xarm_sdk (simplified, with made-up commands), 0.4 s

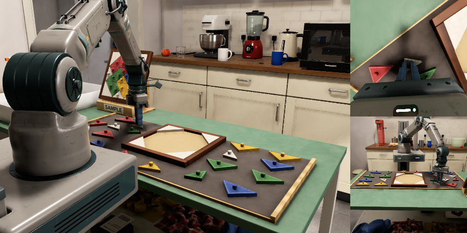R 653 214 34, 0 -1 -100, -59 -81 0, 10. Base. Camera -332 -496 423, 84 46 -29, 48 -88 0
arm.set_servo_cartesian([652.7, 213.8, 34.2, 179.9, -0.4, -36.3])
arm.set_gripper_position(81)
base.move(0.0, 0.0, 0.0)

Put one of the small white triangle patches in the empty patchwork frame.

arm.set_servo_cartesian([650.8, 209.3, 54.7, 179.8, -0.3, -35.3])
arm.set_gripper_position(0)
